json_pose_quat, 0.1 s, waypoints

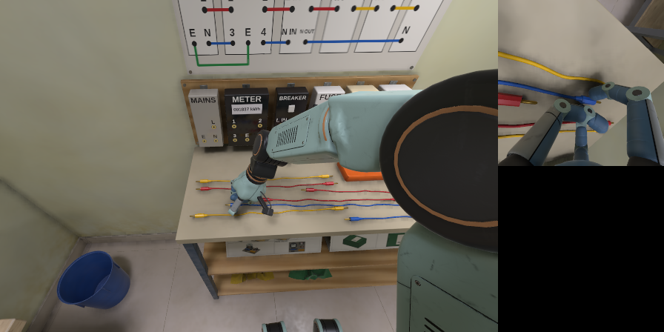R 424 219 1, 2 35 -94, 5 94 35, 31, tips 0 28 102, 18 11 132, -18 11 133. Base. Camera 75 205 535, 70 -4 -72, -6 -100 0
{"arm": {"position": [0.424, 0.219, 0.001], "rotation": [0.004, 0.028, 0.984, 0.176], "gripper": 0.031, "thumb": [0.000, 0.028, 0.102], "index": [0.018, 0.011, 0.132], "middle": [-0.018, 0.011, 0.133]}, "base": [0.000, 0.000, 0.000]}

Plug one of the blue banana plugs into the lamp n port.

{"arm": {"position": [0.424, 0.219, 0.000], "rotation": [0.003, 0.031, 0.985, 0.172], "gripper": 0.028, "index": [0.015, 0.008, 0.134], "middle": [-0.015, 0.008, 0.134]}}
